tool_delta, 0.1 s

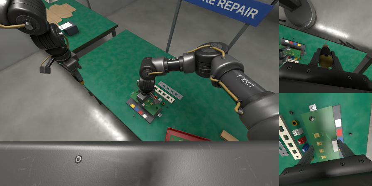R 36 677 331, 0 100 0, -68 0 -74, 76. L -300 453 354, 0 100 -1, -80 0 60, 32. Base. Head 0 60. Camera 1528, 0 87 50, 100 0 0

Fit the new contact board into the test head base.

R500501501500500500494 L500500500500500500468 B500500500
